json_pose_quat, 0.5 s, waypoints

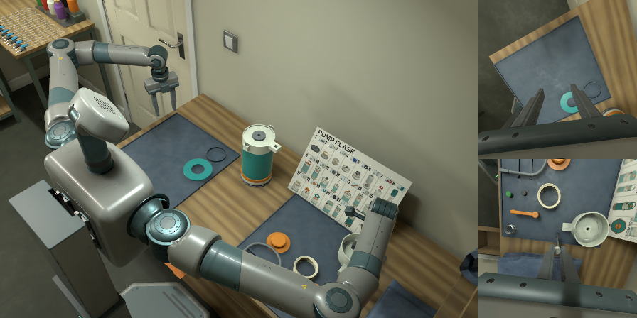R 535 -584 213, 0 1 -100, 100 -3 0, 14. L 539 386 257, 0 0 -100, 95 -31 0, 64. Base. Camera -221 -744 1393, 50 46 -73, 69 -72 1
{"right": {"position": [0.535, -0.584, 0.213], "rotation": [0.001, -0.716, -0.698, -0.004], "gripper": 0.014}, "left": {"position": [0.539, 0.386, 0.257], "rotation": [0.001, -0.808, -0.589, 0.000], "gripper": 0.064}, "base": [0.000, 0.000, 0.000]}

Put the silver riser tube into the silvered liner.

{"right": {"position": [0.538, -0.572, 0.311], "gripper": 0.000}, "left": {"position": [0.539, 0.385, 0.257]}}
